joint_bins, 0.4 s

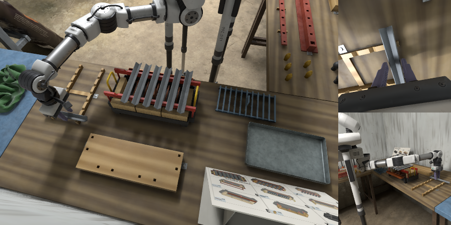R joints 54 98 -96 54 -80 90 -101, 838 -307 41, 0 -1 -100, 98 19 0, 33. Torso joints 514. Base. Camera 1013 267 770, -42 -22 -88, -41 91 -3

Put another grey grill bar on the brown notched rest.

153 152 148 181 142 145 102 77 128 128 128 128
